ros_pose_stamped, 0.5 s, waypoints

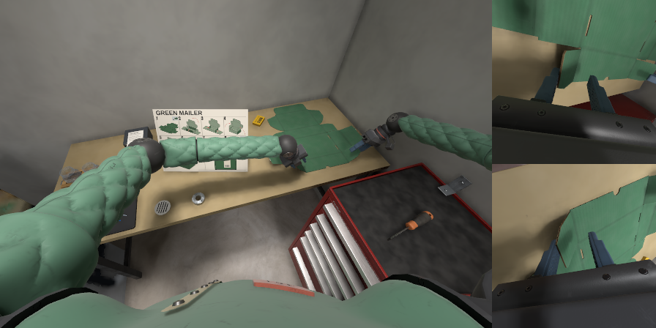R 770 -584 54, -1 53 -85, -20 83 52, 46. L 700 -281 54, 23 -48 -85, 20 -83 52, 46. Base. Head -2 52. Camera 142 -8 789, 61 -2 -79, -4 -100 0
right_pose: {position: {x: 0.7696, y: -0.5845, z: 0.0537}, orientation: {x: -0.097, y: 0.957, z: 0.273, w: 0.023}}
right_gripper: {position: 0.0460}
left_pose: {position: {x: 0.7000, y: -0.2809, z: 0.0541}, orientation: {x: 0.953, y: 0.127, z: 0.085, w: 0.262}}
left_gripper: {position: 0.0461}
base: {forward: 0.0000, left: 0.0000, turn_left: 0.000}
head: {pan: -0.036, tilt: 0.907}

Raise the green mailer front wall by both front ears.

right_pose: {position: {x: 0.7583, y: -0.5773, z: 0.0536}, orientation: {x: -0.018, y: 0.909, z: 0.276, w: 0.313}}
right_gripper: {position: 0.0102}
left_pose: {position: {x: 0.6938, y: -0.2955, z: 0.0550}, orientation: {x: 0.889, y: 0.194, z: 0.364, w: 0.198}}
left_gripper: {position: 0.0103}
base: {forward: 0.0002, left: 0.0001, turn_left: 0.002}
